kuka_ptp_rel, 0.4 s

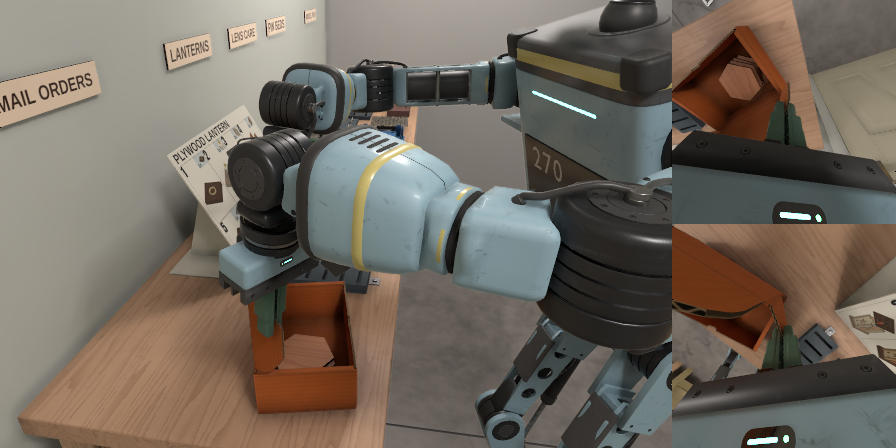R joints 101 19 -82 78 -97 87 20, 560 -61 173, 11 10 -99, 63 -77 -1, 3. L joints 105 33 -87 78 -91 85 -5, 584 192 175, 9 -9 -99, 77 64 2, 2. Torso joints 486. Base. Camera 563 674 549, -12 -89 -45, -99 14 -1

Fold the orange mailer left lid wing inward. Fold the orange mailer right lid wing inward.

R: PTP_REL {A1 0.19, A2 -1.93, A3 -0.47, A4 1.30, A5 -2.55, A6 1.47, A7 22.80}
R: GRIP(4.5)
L: PTP_REL {A1 0.22, A2 -0.08, A3 -0.47, A4 4.33, A5 -2.97, A6 0.08, A7 24.16}
L: GRIP(4.5)
